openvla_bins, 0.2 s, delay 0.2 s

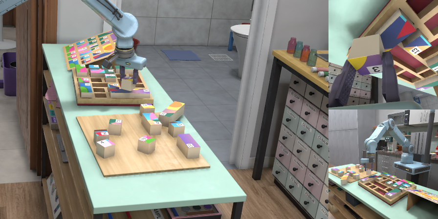R -143 -113 1941, -5 86 50, -91 -24 33, 38. Base. Camera 763, 10 -92 -39

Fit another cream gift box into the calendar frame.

140 115 163 123 181 151 116 128 128 128
